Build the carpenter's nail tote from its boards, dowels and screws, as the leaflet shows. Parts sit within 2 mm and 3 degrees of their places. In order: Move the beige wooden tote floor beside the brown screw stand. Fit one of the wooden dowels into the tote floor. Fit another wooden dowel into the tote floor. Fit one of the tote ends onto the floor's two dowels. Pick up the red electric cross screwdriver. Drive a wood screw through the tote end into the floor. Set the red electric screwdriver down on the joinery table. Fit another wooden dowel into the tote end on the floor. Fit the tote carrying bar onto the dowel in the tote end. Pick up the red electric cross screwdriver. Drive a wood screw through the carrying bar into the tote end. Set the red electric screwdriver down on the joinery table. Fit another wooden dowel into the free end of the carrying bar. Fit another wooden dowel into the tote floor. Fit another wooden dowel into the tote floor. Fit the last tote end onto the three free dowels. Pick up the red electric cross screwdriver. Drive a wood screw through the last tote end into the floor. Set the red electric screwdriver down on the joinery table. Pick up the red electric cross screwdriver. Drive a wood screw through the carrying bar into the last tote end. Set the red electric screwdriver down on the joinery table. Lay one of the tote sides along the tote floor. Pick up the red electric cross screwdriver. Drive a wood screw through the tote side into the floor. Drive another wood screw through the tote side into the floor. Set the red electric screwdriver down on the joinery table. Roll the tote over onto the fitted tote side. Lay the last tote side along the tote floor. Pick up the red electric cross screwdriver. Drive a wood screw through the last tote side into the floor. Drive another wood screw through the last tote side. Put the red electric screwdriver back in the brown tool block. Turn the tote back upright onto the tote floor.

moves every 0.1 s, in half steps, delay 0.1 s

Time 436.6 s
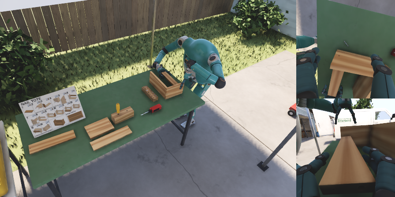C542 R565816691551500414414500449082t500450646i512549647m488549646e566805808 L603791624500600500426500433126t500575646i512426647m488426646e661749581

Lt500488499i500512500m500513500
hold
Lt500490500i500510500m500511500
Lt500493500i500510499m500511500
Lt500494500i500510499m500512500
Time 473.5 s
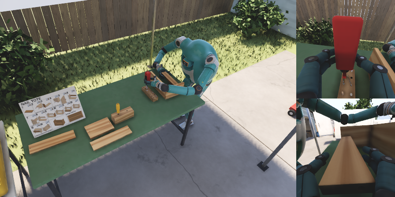C542 R565816691551500414414500449082t500450646i512549647m488549646e564805809 L511788633436521574576500565035t500526645i512474646m488474646e622782596

hold
hold
hold
hold
L500494500
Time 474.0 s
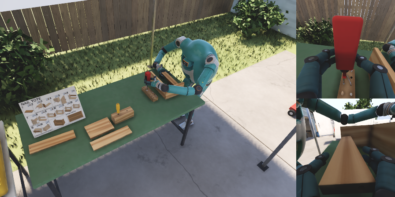C542 R565816691551500414414500449082t500450646i512549647m488549646e564805809 L511788633436521574576500565035t500526645i512474646m488474646e623782596

L500484500t500462481i500533485m500533486
L500472500e499480492
L500466500
L500468500
L500472500
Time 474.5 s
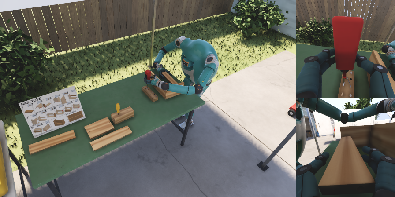C542 R565816691551500414414500449082t500450646i512549647m488549646e564805809 L511783633436521574576500565035t500526645i512474646m488474646e622779595

L500470500
L500468500
L500466500
L500468500
L502482500
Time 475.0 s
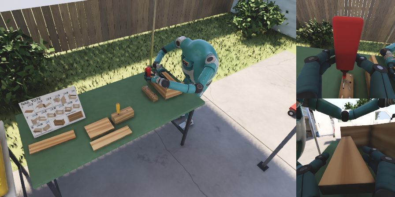C542 R565816691551500414414500449082t500450646i512549647m488549646e564805809 L511775633436521574576500565035t500526645i512474646m488474646e622775593

hold
hold
hold
R498502500500502502500t500504500i500496500m500496500
R494504499497502504500t500512500i500488500m500488500 L500498500
Rm500488500
